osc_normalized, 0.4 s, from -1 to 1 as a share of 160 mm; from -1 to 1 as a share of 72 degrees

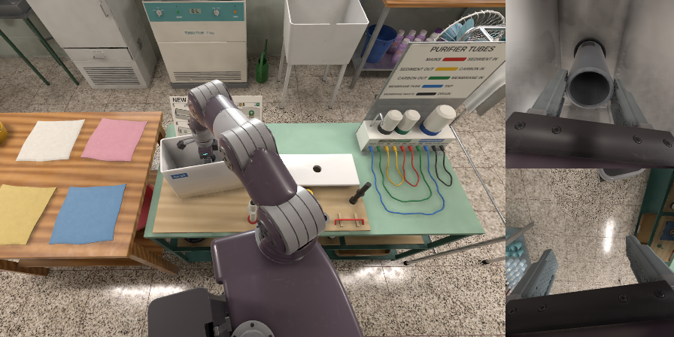R 292 -306 486, 0 0 -100, 0 100 0, 94. L -88 636 181, 0 0 -100, 16 99 0, 59. Base. Head 76 60. Camera -45 67 1029, 12 49 -86, 97 -24 0

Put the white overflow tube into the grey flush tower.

[0.000, 0.000, 0.000, 0.000, 0.000, 0.000, -1.00, -0.002, 0.002, 0.000, 0.000, 0.000, 0.000, -0.46, 0.000, 0.000, 0.000, 0.000, 0.000]
